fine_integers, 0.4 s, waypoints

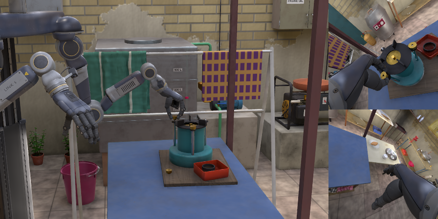R 462 -204 331, 0 0 -100, 100 0 0, 96, tips 15 -12 123, 21 106 124, 4 106 125, -13 107 122, -28 104 102. L 425 493 211, 0 1 -100, -73 -69 0, 17, tips 15 -30 124, 24 -61 125, 6 -64 125, -10 -43 56, -22 -42 51. Base. Camera 1268 -1162 735, -46 85 -26, 88 48 -1
46247,-20410,33141,-22203,-22202,17,9600,1494,-1202,12307,2112,10563,12425,394,10632,12533,-1255,10667,12163,-2815,10435,10223,42459,49308,21140,-28821,12404,59,1705,1507,-3035,12401,2353,-6055,12549,604,-6425,12481,-1039,-4327,5553,-2183,-4192,5053,0,0,0

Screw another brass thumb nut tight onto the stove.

46237,-20471,33127,-22202,-22203,13,9600,1492,-1200,12307,2113,10562,12425,393,10631,12533,-1256,10666,12164,-2816,10434,10224,42457,49297,20769,-28940,12176,36,209,1553,-3868,12188,2283,-5713,12446,580,-5941,12314,-1064,-4361,5534,-2126,-4146,5129,5,15,6
